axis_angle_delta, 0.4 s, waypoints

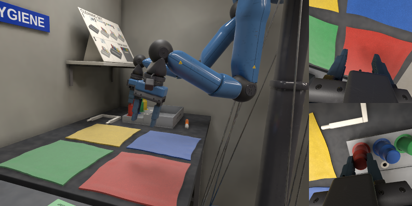R 617 -71 126, 18 0 -98, 0 -100 0, 29. L 378 375 143, 21 0 -98, -98 -1 -21, 56. Base. Camera 149 1000 312, 29 -94 -17, -95 -31 4

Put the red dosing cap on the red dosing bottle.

right position: 0.0 0.0 -0.5; rotation: -0.99 0.06 0.14 0.1; gripper: 0.0
left position: 0.0 0.0 0.0
base: 0.0 0.0 0.0
